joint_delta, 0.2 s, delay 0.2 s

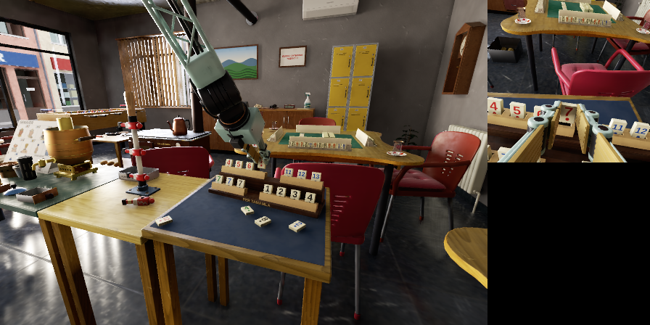R joints 32 57 89 123 21 38, 1013 -499 147, 73 -11 -67, -13 -99 1, 28. Torso joints 150. Base. Camera 238 -716 370, 90 33 -29, 34 -94 -1

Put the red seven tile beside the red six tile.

R494508509590519425496 B500500500
